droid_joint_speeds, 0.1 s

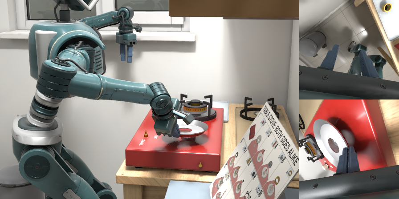R joints 82 110 -100 129 -68 41 -138, 329 -343 123, 43 51 -74, -48 -57 -67, 1. L joints 90 89 -72 120 -80 106 -128, 328 399 234, -1 0 -100, 33 -95 0, 46. Torso joints 326. Base. Camera -94 -1648 602, 24 93 -26, 97 -25 -1

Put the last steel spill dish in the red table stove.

[-0.07, -0.26, -0.13, -0.18, -0.05, -0.21, -0.01, 1.00, 0.00, 0.00, 0.00, 0.00, 0.00, 0.00, 0.00, 0.58, 0.000, 0.000, 0.000, 0.00]
